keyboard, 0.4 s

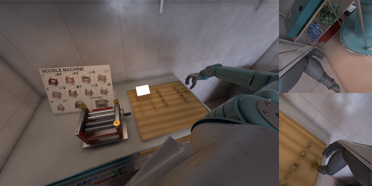R 396 477 569, 0 100 0, -12 0 99, 39, tips 15 20 124, 23 74 126, 7 74 125. L -222 746 -339, 5 89 -46, 42 -43 -80, 96, tips 15 12 123, 21 -106 124, 4 -106 125. Base. Head -41 45. Camera 1356, 0 70 71, 100 0 0

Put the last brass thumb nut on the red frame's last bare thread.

R> f4 s1
